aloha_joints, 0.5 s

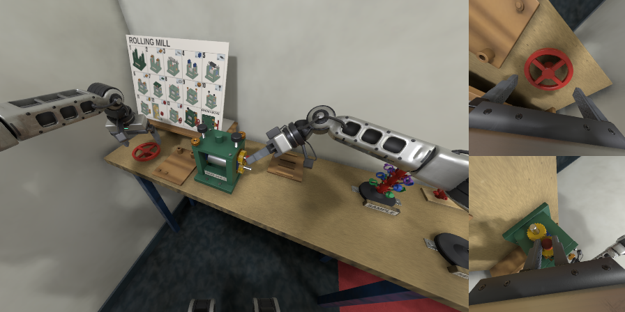R joints 65 45 -72 96 -65 58 162, 457 -58 952, -4 79 -61, -79 35 50, 21. L joints 86 46 -95 67 -97 69 -151, 597 347 909, 26 3 -97, -10 99 0, 110. Torso joints 413. Base. Camera 122 -1 1290, 72 -1 -70, -1 -100 0
[1.501, 0.809, -1.650, 1.171, -1.693, 1.201, -2.643, 1.00, 1.133, 0.791, -1.249, 1.668, -1.142, 1.005, 2.821, 0.19, 0.413, 0.000, 0.000, 0.000]

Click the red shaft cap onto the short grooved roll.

[1.497, 0.805, -1.648, 1.156, -1.688, 1.197, -2.654, 1.00, 1.151, 0.724, -1.263, 1.620, -1.163, 0.999, 2.844, 0.09, 0.413, 0.000, 0.000, -0.001]
